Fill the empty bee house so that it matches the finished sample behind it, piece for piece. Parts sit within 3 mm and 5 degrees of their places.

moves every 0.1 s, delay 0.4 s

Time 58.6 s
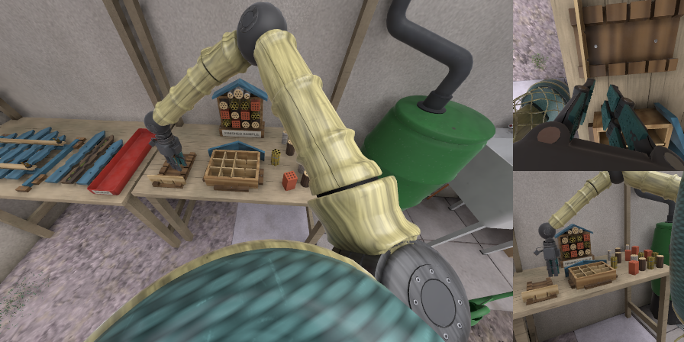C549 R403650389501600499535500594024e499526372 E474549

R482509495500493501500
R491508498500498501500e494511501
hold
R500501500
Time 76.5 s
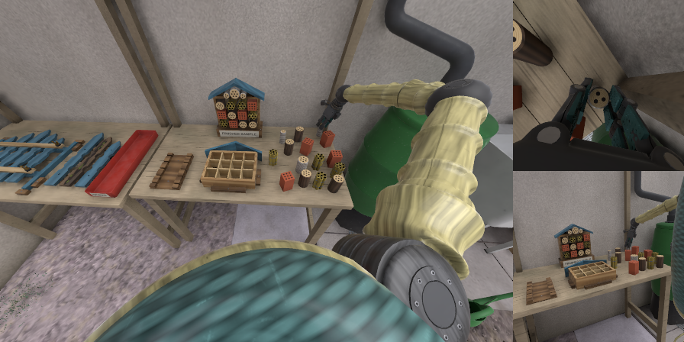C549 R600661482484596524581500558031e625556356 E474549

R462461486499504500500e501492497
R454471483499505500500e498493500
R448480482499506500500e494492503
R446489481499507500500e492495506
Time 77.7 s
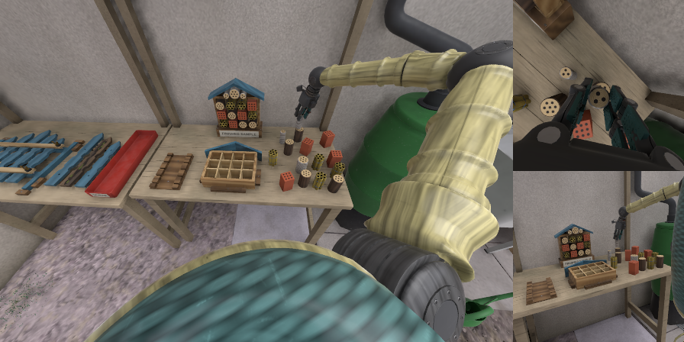C549 R555634466490596527592499540031e618533355 E474549

R452502485499507501500e472489513
R454502485499506501500e468486513
R453502484500506501500e464485512
R448499483500507501500e461484511
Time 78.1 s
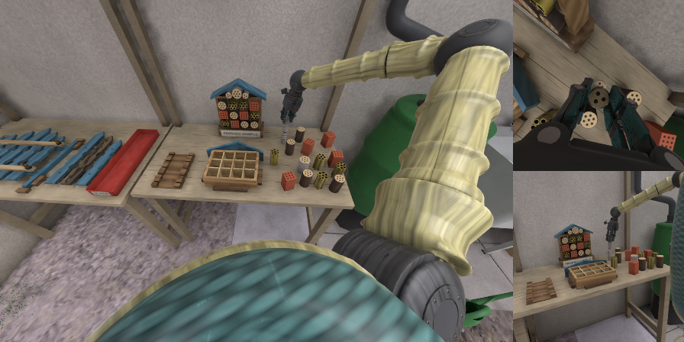C549 R536633461493596528595499530031e612527364 E474549

R445496481500507500500e458484511
R443496480500507500500e456485511
R445498481500507500500e456488510
R448499482500507500500e455490508
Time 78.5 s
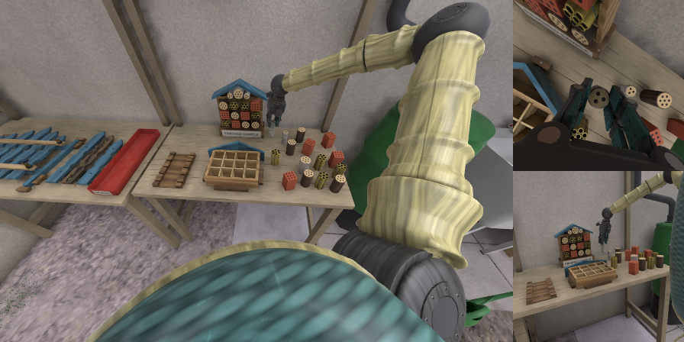C549 R516634454494596529598500520031e596520369 E474549

R450500483500506500500e455491507
R448500483500506501500e453493506
R447500482500507500500e452494505
R450502482500506500500e454497504
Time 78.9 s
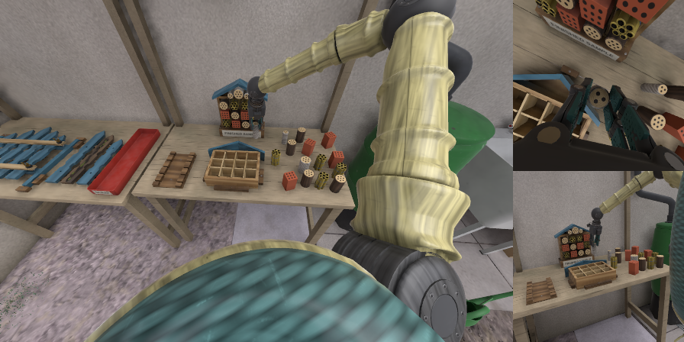C549 R496633447498596529599499510031e582515373 E474549

R459505486500505500500e461499503
R471509490500503501500
R483509495500501501500
R492507497
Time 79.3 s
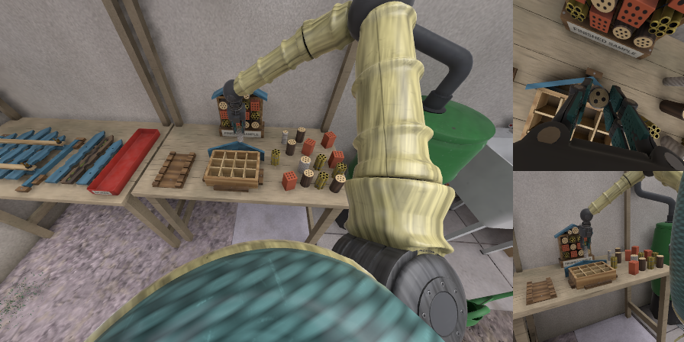C549 R474634440501596529600499500031e561512375 E474549

R497503498
hold
hold
hold
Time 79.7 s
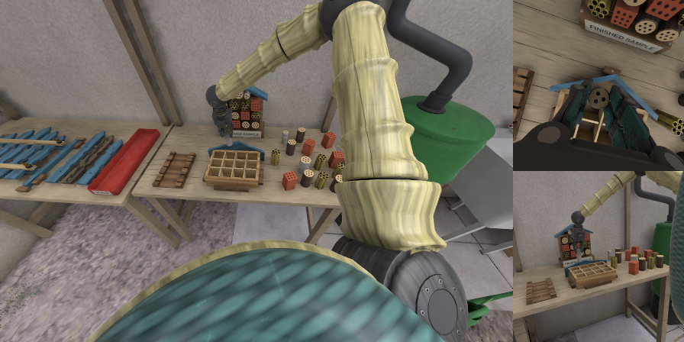C549 R461637435502596529600499495031e548512376 E474549

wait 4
R500500500
R501499501
hold
hold
hold
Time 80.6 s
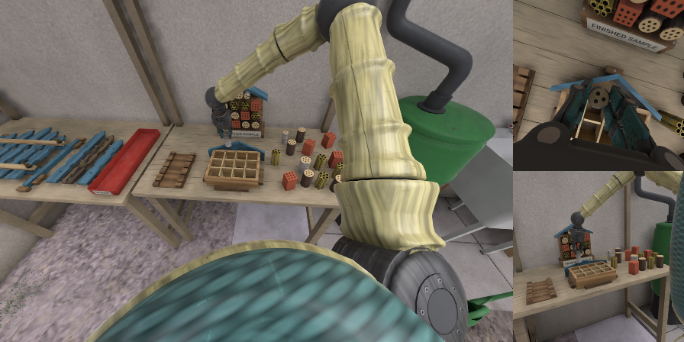C549 R460638435502596529600500495031e547513376 E474549

hold
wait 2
R500503500500501500500
R500506501501502500500
R500511501
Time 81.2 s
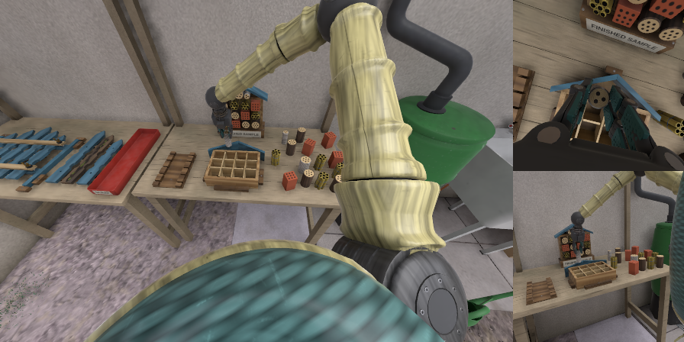C549 R460638435502596529600500495031e547513376 E474549

R500515500e497509504
R500517500
R500518500
R500518500
R500518499
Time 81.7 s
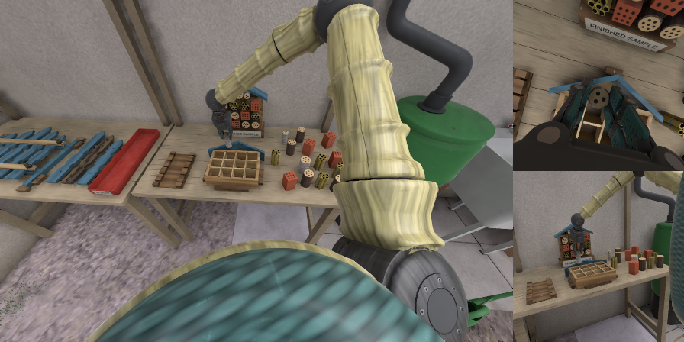C549 R460640436502595530600500494031e546513377 E474549

R500518499
R500518500e497511505
R500515500
R500511500
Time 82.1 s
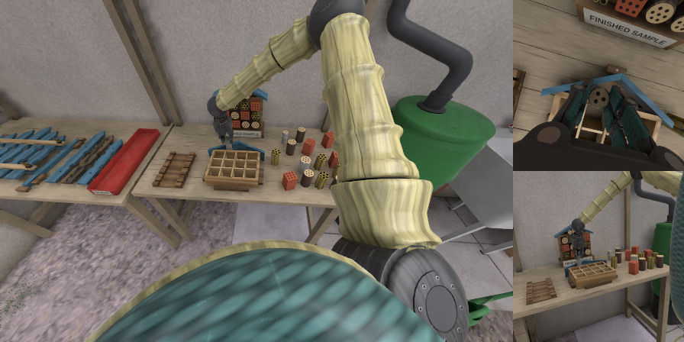C549 R460649436502595530600500494031e543518379 E474549

R499507499
R499505499
hold
hold
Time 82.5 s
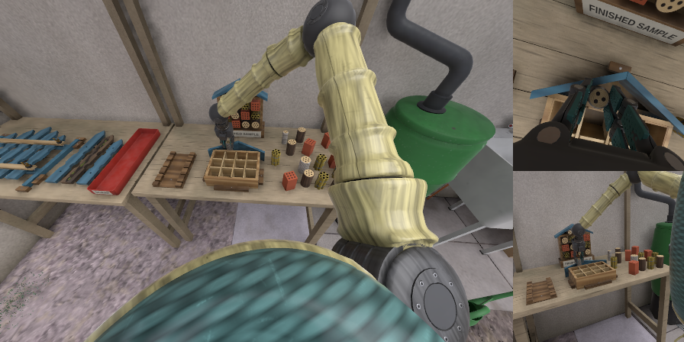C549 R460656436502595530600500494031e541522380 E474549

hold
hold
hold
R500500500500500500510
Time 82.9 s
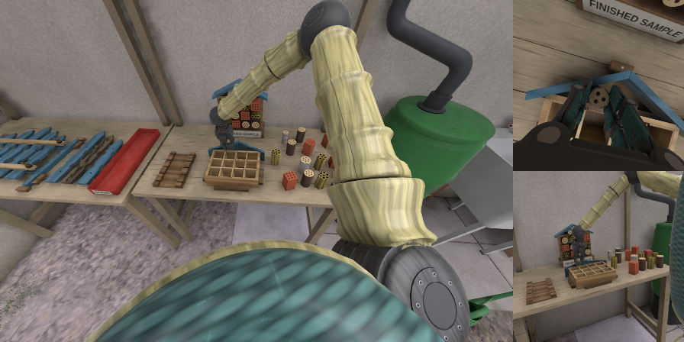C549 R460658436502595530600500494031e540523381 E474549

R500500500500500500509
hold
hold
R499494499
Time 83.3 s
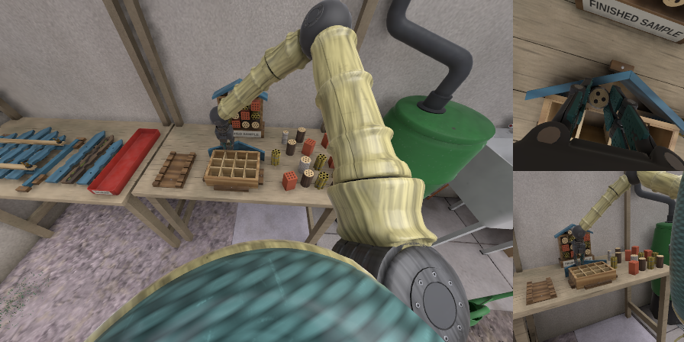C549 R460658436502595530600500494031e540523381 E474549

R500483499
R502470500499500500500e514487495
R506460500498500500500e522484493
R519463502497501500525e531485493
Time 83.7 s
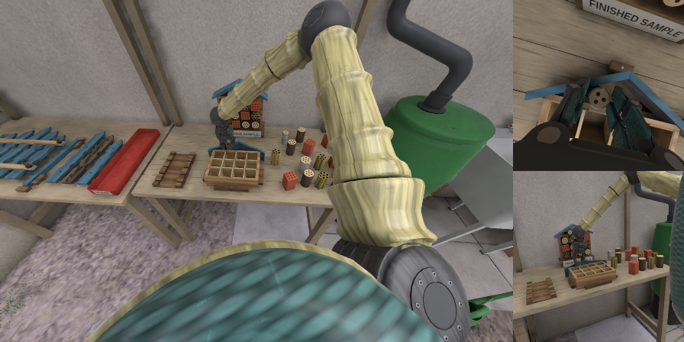C549 R460658436502595530600500494041e540523381 E474549

R537480503495502500500e541494496
R549495505493503501500e547502498
R555502506493504501500e549507498
R554503505493504500500e547509497
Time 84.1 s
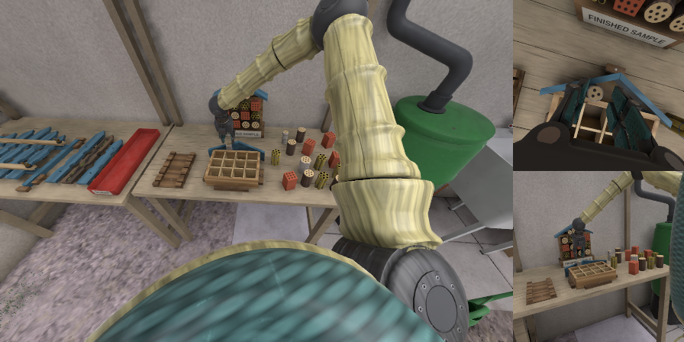C549 R462644436502596528600500494041e546517378 E474549

R553503504493504500500e546510495
R553503504493504501500e544511494
R554503505494504501500e544512493
R554503505494504500500e542512492
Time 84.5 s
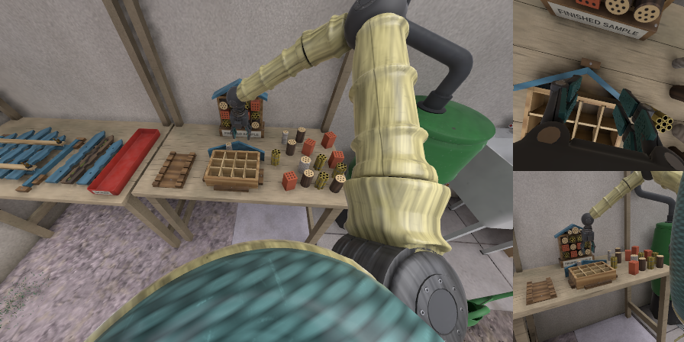C549 R483642438502598519599500489066e564517377 E474549

R553503505493504500500e539513491
R552504505494504501500e537513490
R552504505495503501500e537513488
R552504504496503500500e534512488
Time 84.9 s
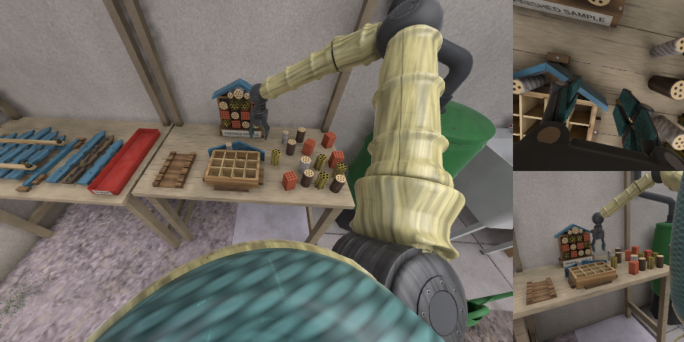C549 R509644440502600508598500482065e589523374 E474549

R552505505498504500500e533511487
R546507504e528510488
R539509503500503499500e523510490
R527509502
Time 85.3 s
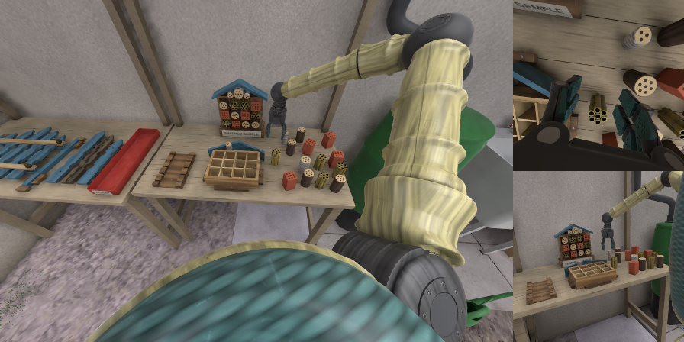C549 R529645443500600501598500478066e602527370 E474549

R515510502
R507508501
hold
hold
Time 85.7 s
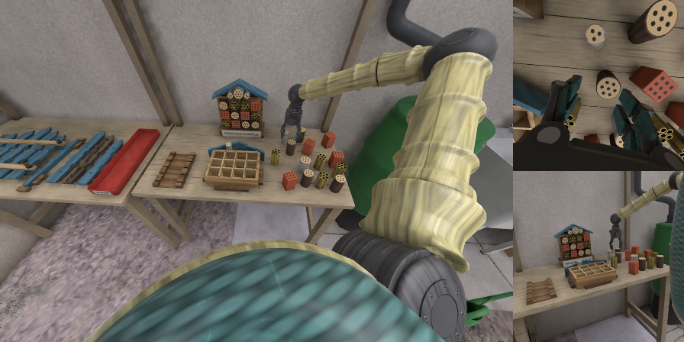C549 R547649445500600500596500473066e614532365 E474549

hold
hold
hold
hold
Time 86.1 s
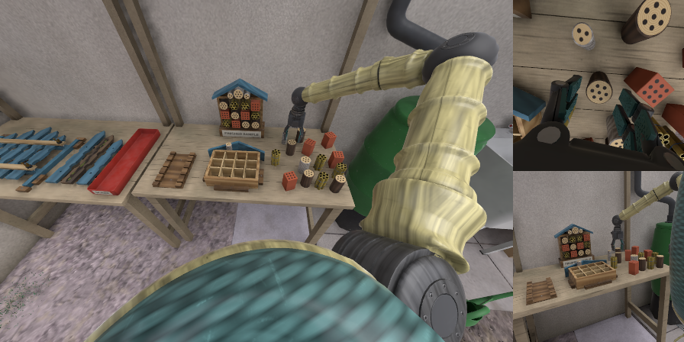C549 R551652445500600500596499473066e616534365 E474549

hold
hold
hold
R499499499
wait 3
R500504499
R500509498
R500516498
R500521499e498511505
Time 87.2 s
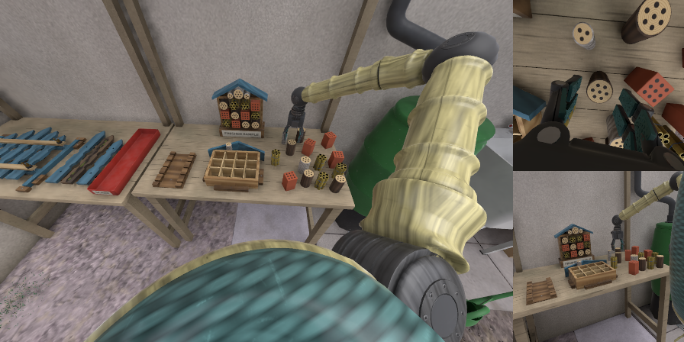C549 R550652445501600500596499473066e616534365 E474549

R500518499e498509504
R500511499
R499504499
hold
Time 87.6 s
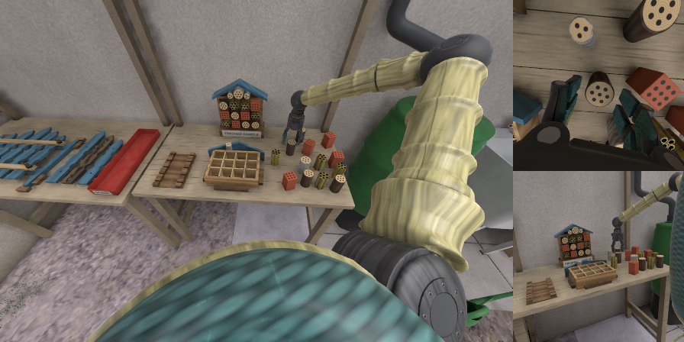C549 R551658445501600500596499473065e615536366 E474549

hold
R500499500500500500477
hold
hold
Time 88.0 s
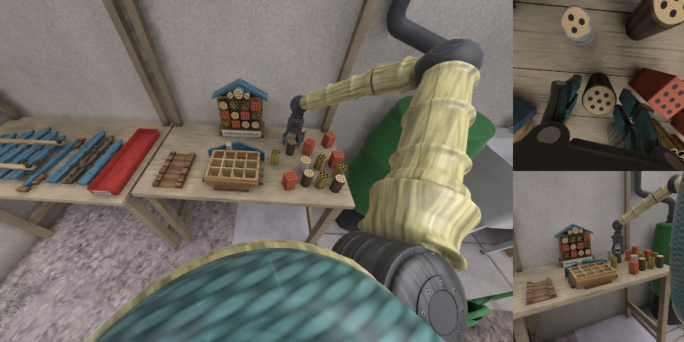C549 R551661444501600500596499473066e614537367 E474549

hold
hold
hold
R498488499
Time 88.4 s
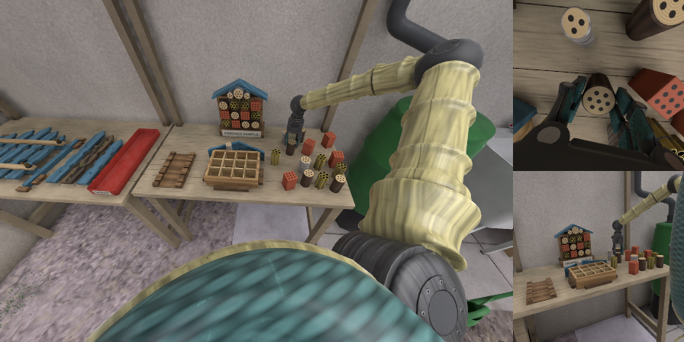C549 R551661444501600500596499473050e614537367 E474549

R496474498500500500490
R490460495e507485490
R483453492500499500500e504482490
R471456488500498500500e496479494
R461464484500497500500e487478499
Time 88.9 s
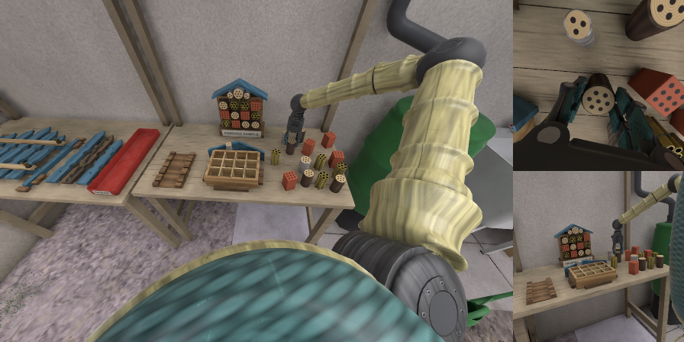C549 R550656444500600500596500473050e615535365 E474549

R454475480499497499500e480480504
R450484479500496500500e474483508
R448493478500496500500e472486510
R447497477500496500500e469489512
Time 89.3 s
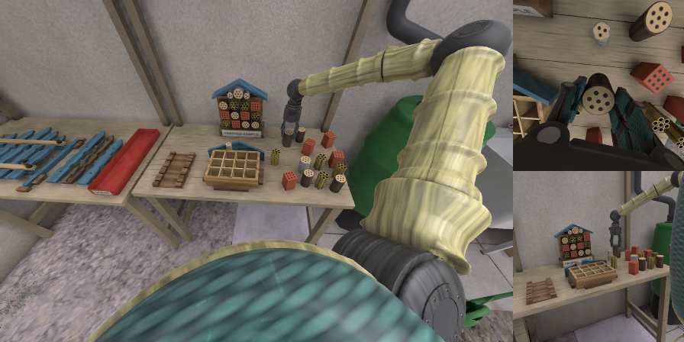C549 R539639439500600500597500476050e614526363 E474549

R448500478499497500500e467490512
R447500478499497501500e465491511
R448501477500496501500e465493511
R447500477500496501500e463492510
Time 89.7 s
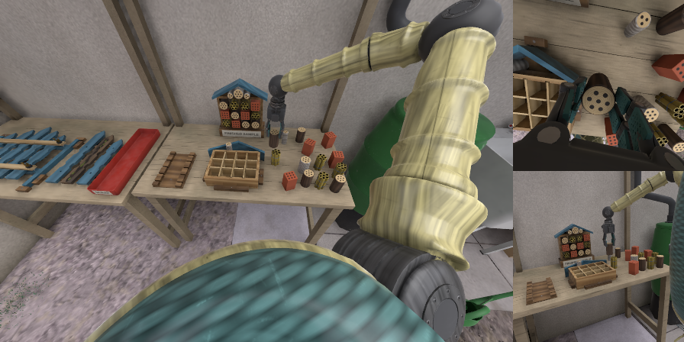C549 R520635431501600500598499481050e605521366 E474549

R447500477500496501500e460492510
R448501478500496500500e460494509
R448502478500496500500e459496509
R450504479500497501500e459498508
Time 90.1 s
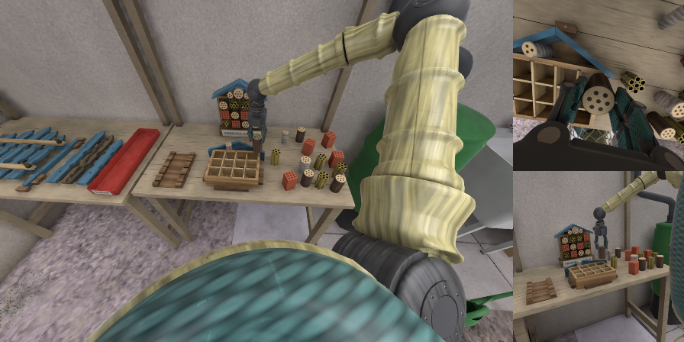C549 R495635420501600500599499487050e585516372 E474549

R456505481500497501500e463500506
R465508485e469503505
R477509490
R488509495500499501500
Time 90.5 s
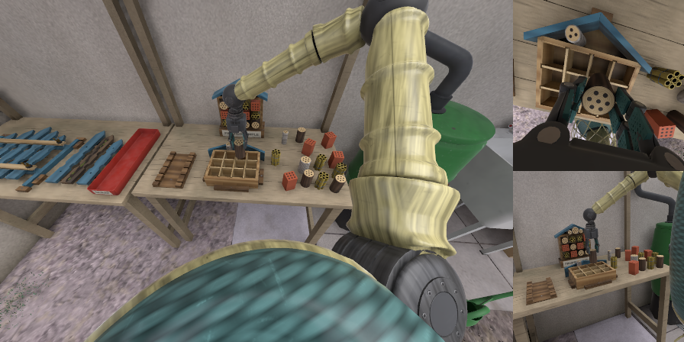C549 R473636411501600500600499492050e567514375 E474549

R496506498
hold
hold
hold
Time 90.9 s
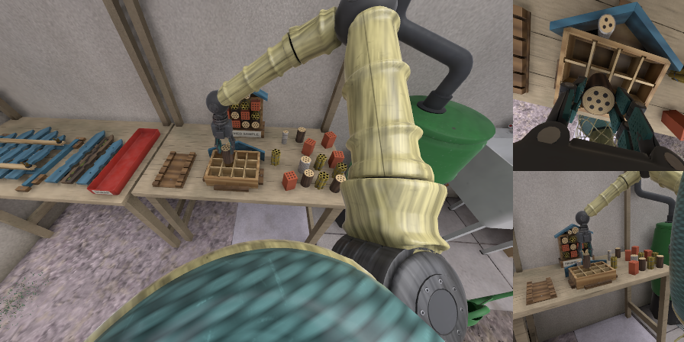C549 R463639406501600500600499494050e558514376 E474549

hold
hold
hold
hold
hold
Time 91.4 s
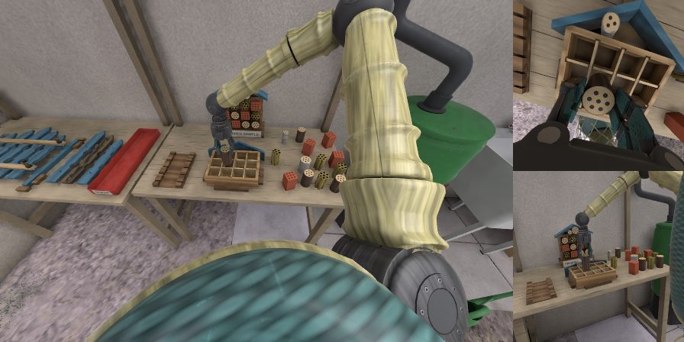C549 R462641406500600500600500495050e557515377 E474549

hold
hold
R501500500
hold
hold
R499499499
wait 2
R500502499
R500505499500501500500
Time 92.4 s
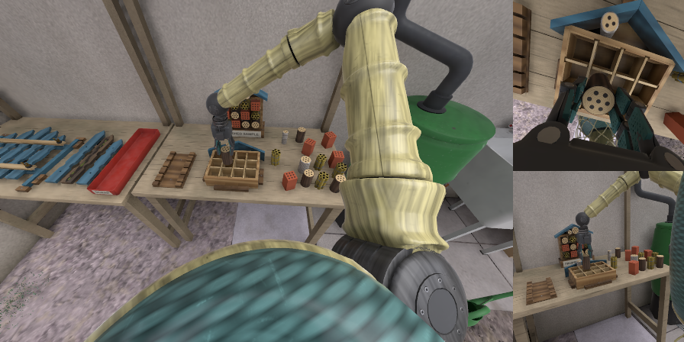C549 R462641406500600500600500495050e557515377 E474549

R500508499
R499510500
R499513500
R499515500e495509505
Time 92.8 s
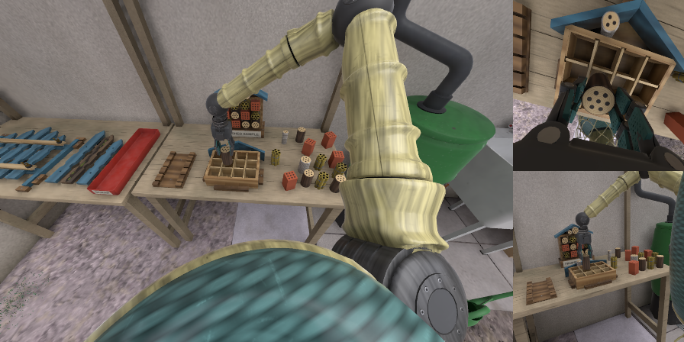C549 R462642406500600500600500494050e556515377 E474549

R500517499e496512506
R500517499
R500517499
R499516499
